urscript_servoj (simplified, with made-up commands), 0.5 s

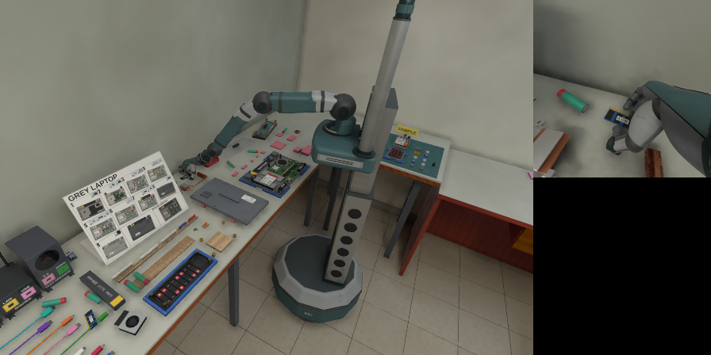R joints -9 86 59 -11 44, 778 154 797, 21 46 -87, 91 -41 0, 23, tips 17 21 107, 17 74 108, 7 44 74. Torso joints 771. Base. Camera 51 1266 1737, 20 -79 -58, -96 -28 5
servoj([-0.1639, 1.5041, 1.0293, -0.2006, 0.7661])
rq_move(194)
set_thumb([0.017, 0.021, 0.107])
set_index([0.017, 0.074, 0.108])
set_middle([0.007, 0.044, 0.074])
set_torso([0.771])
set_base([0.000, 0.000, 0.0000])

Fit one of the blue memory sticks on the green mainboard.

servoj([-0.1632, 1.5147, 1.0137, -0.1937, 0.7652])
rq_move(214)
set_thumb([0.017, 0.025, 0.106])
set_index([0.017, 0.069, 0.107])
set_base([0.000, 0.000, 0.0003])
